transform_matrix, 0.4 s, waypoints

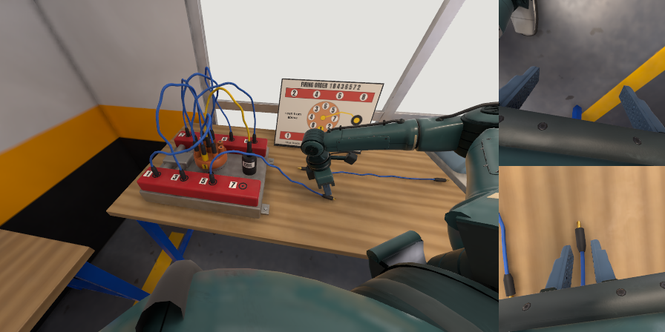R 365 -410 866, -19 -40 -90, -90 43 0, 25. L 53 376 425, -1 -2 -100, 1 100 -2, 110. Base. Head -20 43. Camera 107 -28 1320, 69 -25 -68, -34 -94 0
right matrix: -0.383 -0.903 -0.194 0.365 -0.810 0.429 -0.400 -0.410 0.444 0.004 -0.896 0.866; gripper: 0.025
left matrix: -1.000 0.009 -0.007 0.053 0.009 1.000 -0.016 0.376 0.007 -0.016 -1.000 0.425; gripper: 0.110
base: 0.000 0.000 0.000
head: -0.350 0.750

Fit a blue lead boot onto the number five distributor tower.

right matrix: -0.415 -0.882 -0.224 0.360 -0.776 0.471 -0.419 -0.430 0.476 0.000 -0.880 0.824
left matrix: -1.000 0.009 -0.008 0.053 0.009 1.000 -0.016 0.376 0.007 -0.016 -1.000 0.425
